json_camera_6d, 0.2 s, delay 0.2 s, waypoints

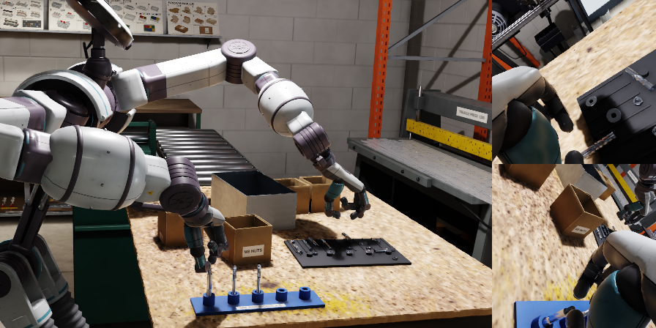R -74 223 1406, 16 96 23, 35 -27 90, 7, tips 24 39 133, 26 77 135, 8 54 93. L 287 160 1896, -7 98 21, -98 -3 -20, 15, tips 24 -33 133, 26 -82 135, 9 -55 93. Base. Camera 615, 4 -98 -21
{"right": {"position": [-0.074, 0.223, 1.406], "rotation": [-0.924, 0.063, 0.377, 0.347, -0.272, 0.897], "gripper": 0.007, "thumb": [0.024, 0.039, 0.133], "index": [0.026, 0.077, 0.135], "middle": [0.008, 0.054, 0.093]}, "left": {"position": [0.287, 0.160, 1.896], "rotation": [0.193, 0.217, -0.957, -0.978, -0.031, -0.205], "gripper": 0.015, "thumb": [0.024, -0.033, 0.133], "index": [0.026, -0.082, 0.135], "middle": [0.009, -0.055, 0.093]}, "base": [0.000, 0.000, 0.000]}

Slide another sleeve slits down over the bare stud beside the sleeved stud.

{"right": {"position": [-0.074, 0.223, 1.405], "rotation": [-0.924, 0.062, 0.377, 0.347, -0.272, 0.897], "gripper": 0.006, "thumb": [0.024, 0.038, 0.133], "index": [0.026, 0.077, 0.134], "middle": [0.008, 0.054, 0.093]}, "left": {"position": [0.288, 0.165, 1.904], "rotation": [0.193, 0.222, -0.956, -0.980, -0.004, -0.199], "gripper": 0.011, "thumb": [0.024, -0.034, 0.133], "index": [0.025, -0.079, 0.135], "middle": [0.009, -0.055, 0.092]}, "base": [0.000, 0.000, 0.000]}
